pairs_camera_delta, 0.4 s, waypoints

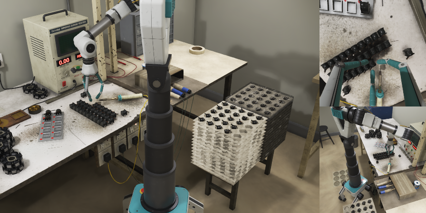R -360 -48 1977, 0 86 50, 22 -49 84, 31, tips 0 -22 199, 19 11 199, -20 11 199. Base. Camera 1785, 0 -86 -51

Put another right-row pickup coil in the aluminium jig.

position x=+5 y=+10 z=+10 rotation rx=+0.0 ry=-0.1 rz=-0.2 grip=+1 thumb thumb_x=+0 thumb_y=+0 thumb_z=+0 index index_x=+0 index_y=+0 index_z=+0 middle middle_x=+0 middle_y=+0 middle_z=+0 | base forward=+0 left=+0 turn_left=+0.0
